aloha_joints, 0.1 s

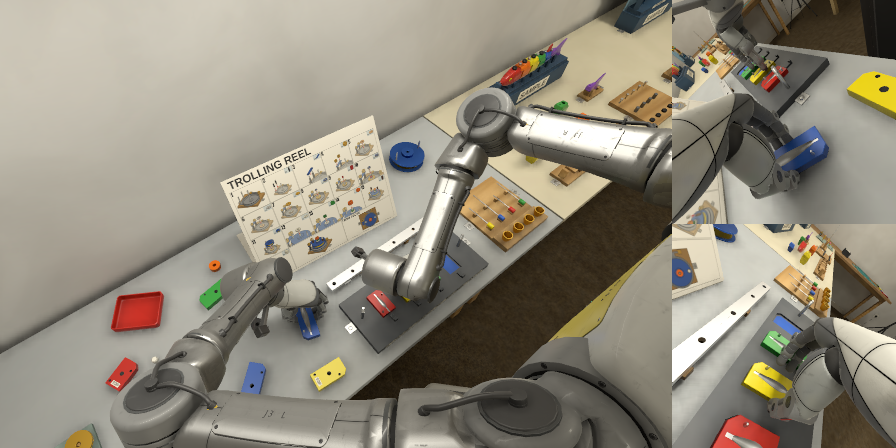R joints 77 12 -109 106 79 -95 -156, 430 -23 45, 1 0 -100, 1 -100 0, 46, tips 13 19 134, 26 82 135, 7 81 135, -11 47 60. L joints 54 56 -84 97 109 -44 -75, 519 217 19, 0 0 -100, 28 96 0, 35, tips 14 -24 133, 26 -75 135, 7 -75 135, -11 -47 60. Torso joints 865. Base. Camera 157 392 952, 47 -35 -81, -60 -80 -1
[0.936, 0.970, -1.460, 1.687, 1.911, -0.773, -1.301, 0.33, 0.014, -0.024, 0.133, 0.026, -0.075, 0.135, 0.007, -0.075, 0.135, -0.011, -0.047, 0.060, 1.338, 0.209, -1.909, 1.845, 1.385, -1.659, -2.717, 0.44, 0.013, 0.019, 0.134, 0.026, 0.082, 0.135, 0.007, 0.081, 0.135, -0.011, 0.047, 0.060, 0.865, 0.000, 0.000, 0.000]

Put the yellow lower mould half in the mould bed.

[0.936, 0.970, -1.461, 1.687, 1.909, -0.772, -1.299, 0.19, 0.009, -0.047, 0.127, 0.024, -0.065, 0.133, 0.007, -0.065, 0.132, -0.011, -0.047, 0.060, 1.389, 0.241, -1.863, 1.917, 1.437, -1.692, -2.694, 0.44, 0.013, 0.020, 0.134, 0.026, 0.082, 0.135, 0.007, 0.081, 0.135, -0.011, 0.045, 0.065, 0.865, 0.000, 0.000, 0.000]
